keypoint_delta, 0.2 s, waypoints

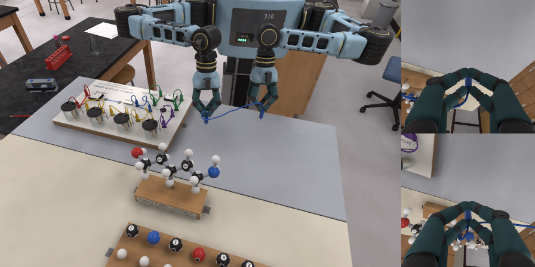R 26 518 633, 2 98 -21, 100 -1 8, 0, tips 19 -4 131, 19 6 131, -19 8 132, -19 -8 132. L 212 523 667, 4 96 -29, 99 0 12, 0, tips 19 5 130, 19 -5 130, -19 -8 131, -19 9 130. Base. Camera 1585, 1 70 71, 100 -2 0

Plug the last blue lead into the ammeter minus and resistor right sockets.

R490507509503494475503494477t500512494i500481490m500479489r500521489 L496490499501499496501499495t500491495i500516491m500519490r500482491 B500500500
